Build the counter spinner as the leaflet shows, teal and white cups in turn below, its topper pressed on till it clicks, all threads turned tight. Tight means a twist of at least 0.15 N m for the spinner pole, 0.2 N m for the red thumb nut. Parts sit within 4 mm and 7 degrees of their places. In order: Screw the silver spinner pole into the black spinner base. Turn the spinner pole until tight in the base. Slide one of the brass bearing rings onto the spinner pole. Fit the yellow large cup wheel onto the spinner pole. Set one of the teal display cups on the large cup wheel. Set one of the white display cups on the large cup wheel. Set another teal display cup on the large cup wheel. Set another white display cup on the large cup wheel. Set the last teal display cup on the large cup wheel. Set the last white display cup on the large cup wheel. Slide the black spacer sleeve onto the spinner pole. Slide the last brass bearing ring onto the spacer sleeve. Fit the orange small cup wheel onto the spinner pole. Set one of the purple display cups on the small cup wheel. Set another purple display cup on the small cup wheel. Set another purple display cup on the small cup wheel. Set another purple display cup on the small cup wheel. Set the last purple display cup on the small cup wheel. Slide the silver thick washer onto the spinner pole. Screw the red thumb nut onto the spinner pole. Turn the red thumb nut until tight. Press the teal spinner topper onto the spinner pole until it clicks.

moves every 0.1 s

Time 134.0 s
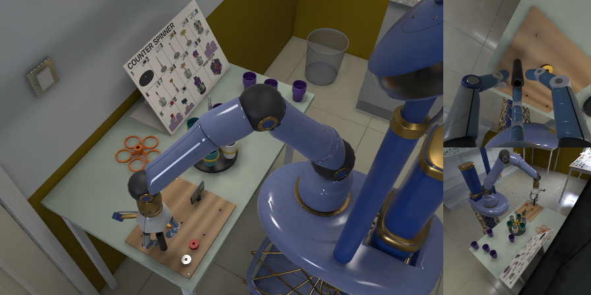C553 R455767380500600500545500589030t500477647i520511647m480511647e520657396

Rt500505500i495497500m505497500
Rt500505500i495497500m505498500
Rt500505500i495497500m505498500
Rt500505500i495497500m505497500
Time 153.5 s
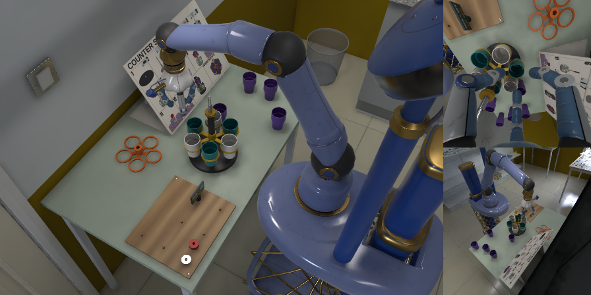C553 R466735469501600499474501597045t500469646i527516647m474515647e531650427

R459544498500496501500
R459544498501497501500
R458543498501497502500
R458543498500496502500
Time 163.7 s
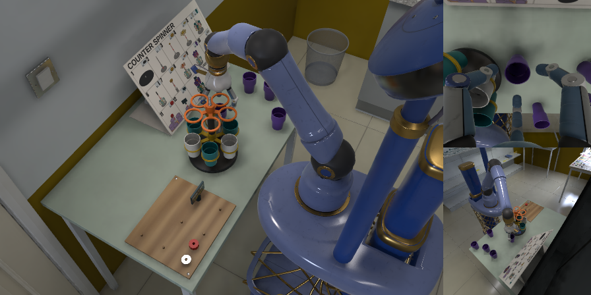C553 R496765501500600500586500550071t500457647i537522647m462522647e525658440

R501515500t500505500i495497500m505497500
R501518500t500505500
R500516500t500505500i495497500m505497500
R500510499t500505500i495497500m505497500
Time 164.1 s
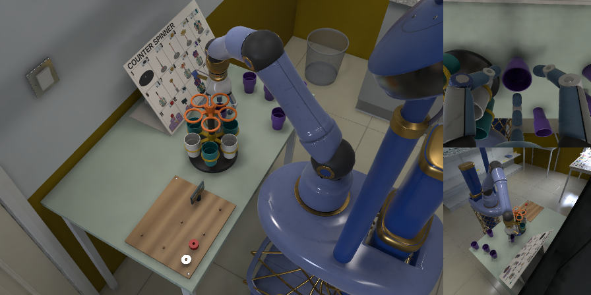C553 R496771502500600500586500551060t500462647i533519647m467519647e523660442

Rt500505500i495497500m505497500
Rt500505500i495497500m505497500
Rt500505500i495497500m505497500
Rt500501500i499499500m502499500
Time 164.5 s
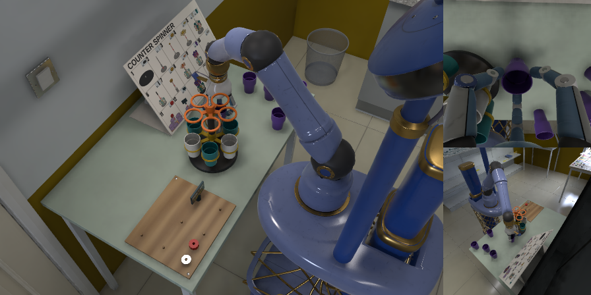C553 R496772501500600500586500551049t500467647i528516647m472516647e523660442

Rt500503499i495497498m505497498
R500498501t500507497i490494496m509495496
R499489502t500510497i487493495m512493495
R498477503m511494496
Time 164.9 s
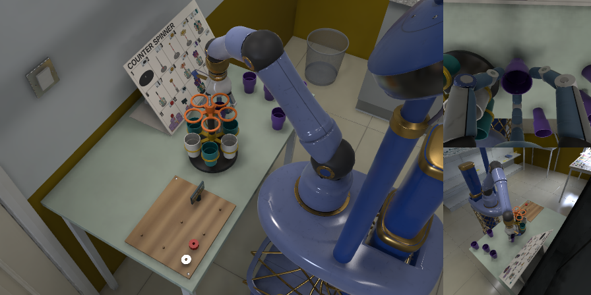C553 R496769502500600500586500551047t500468646i527516646m473516646e523660442

R495464506
R490454510i489493496
R486448506500501500500
R484445499
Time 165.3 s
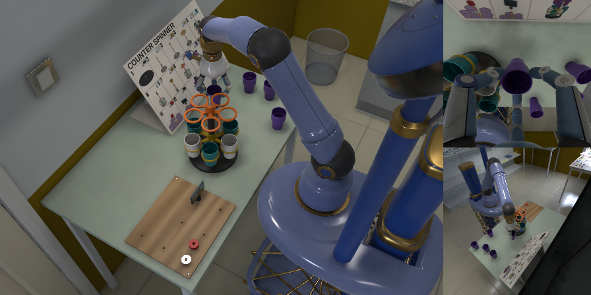C553 R491750505500600500587500550047t500468646i527516646m473516646e527656439

R483444493
R482445490
R482446487
R482447483
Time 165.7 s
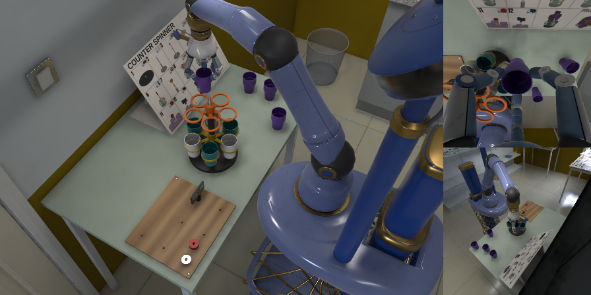C553 R484727500500600501587500550047t500468646i527516646m473516646e530652434

R484453474
R486461465
R490475454
R493489447
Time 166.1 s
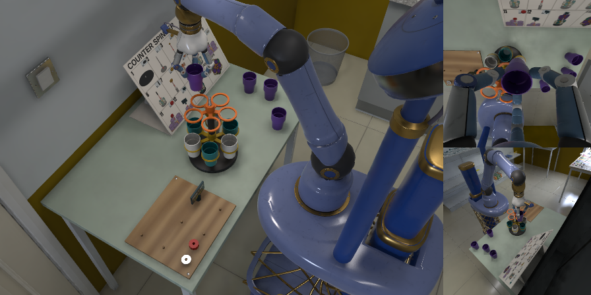C553 R479713484500600501587500550047t500468646i527516646m473516646e534648427

R495500445499499500500
R497505448
R498506458499499500500
R499505470499499500500
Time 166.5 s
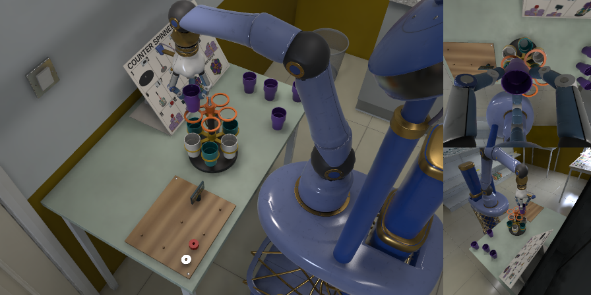C553 R477715465499600501586500551047t500468646i527516646m473516646e543643418

R500503484
R500501495
hold
hold
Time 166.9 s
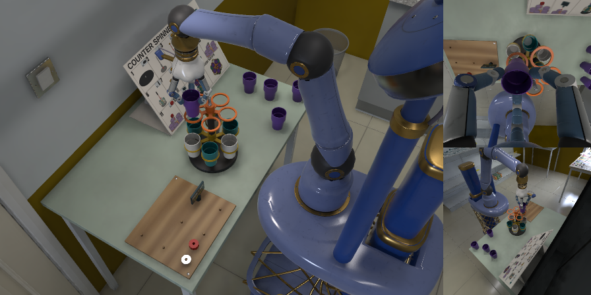C553 R477716462500600500586500551047t500468646i527516646m473516646e545643417

R500510501
R500521501
R500527501
R500527501
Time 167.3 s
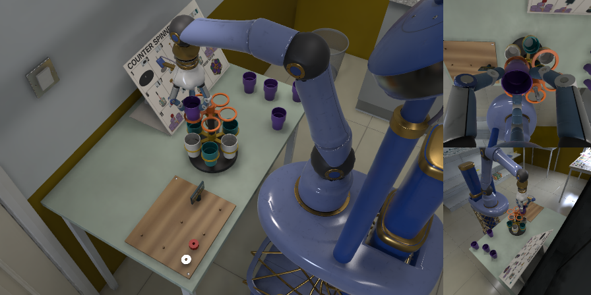C553 R477724462500600500586500551047t500468646i527516646m473516646e543643418

R501522500
R500515500
R500507500
hold
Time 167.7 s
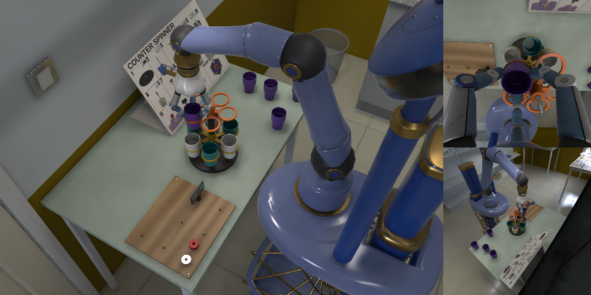C553 R477730462500600500586500551047t500468646i527515646m473516646e541644418

hold
Rt500507498i492495497m508495498
R500498500t500502499i497498499m503498499
R500489500t500499500i501500500m499500500
R502481501500499500500t500499500i501501500m499501500
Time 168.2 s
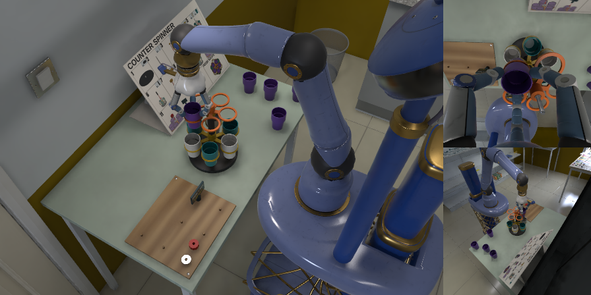C553 R477728462500600500586500551049t500467646i528516647m472516646e542644418

R511480502500495500500t500498500i502501500m499501500
R521483505500491500500t500498500i502501500m498501500
R536490509500485499500t500494500i505503500m495503500
R547498513500480499500t500491500i508505500m492505500
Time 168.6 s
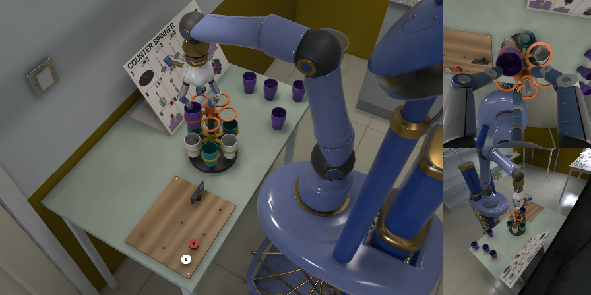C553 R486721464500600500578500562055t500464647i530517647m469517647e550641418

R553504516500478500500t500493500
R554509518500479500500i505503500
R553514519500480499500
R551518521500481499500
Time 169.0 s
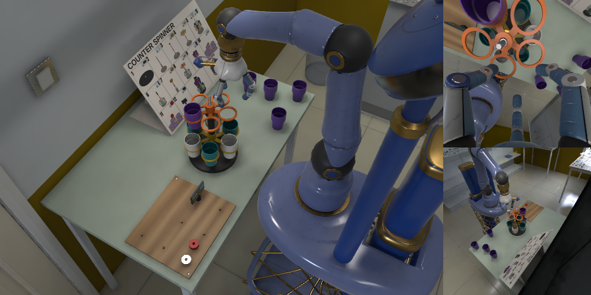C553 R508725471499600500556501583070t500457647i537521647m463521646e564639417

R547524523500483499500
R544530523501486499500
R539535523501488499500
R536538523501490499500
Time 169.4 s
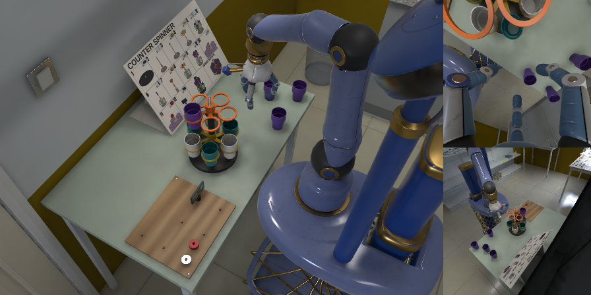C553 R527737481499600499537501593070t500457647i537522647m463522646e566639419

R533541524500491499500
R532543523500492499500
R530543522501493500500
R527540520501494500500
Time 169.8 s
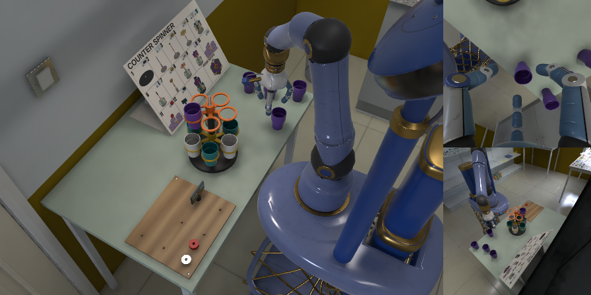C553 R540755490500600499525501597070t500457647i538522647m463522646e553642428

R522532516501495500500
R515523512501497500500
R508512506
hold
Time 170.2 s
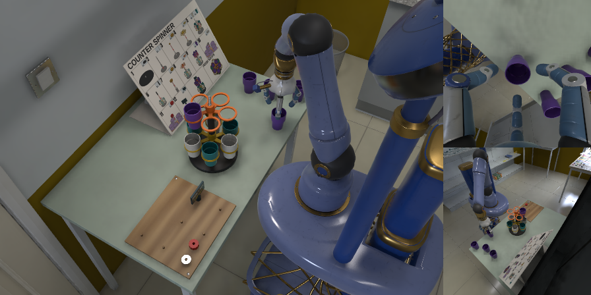C553 R547765495499600499521501598070t500457647i538522647m463522646e548646437

hold
hold
R500507501t500503500i498499500m502499500
R500515501t500505500i496497500m504497500
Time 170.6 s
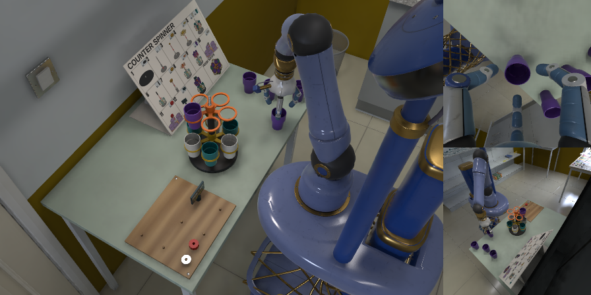C553 R547766495500600500521500598070t500457647i537522647m463522646e547646437

R500518501t500505500
R500516500t500505500i496497500m504497500
R500509500t500505500i495498500m504498500
R500503500t500505500i495498500m504498500
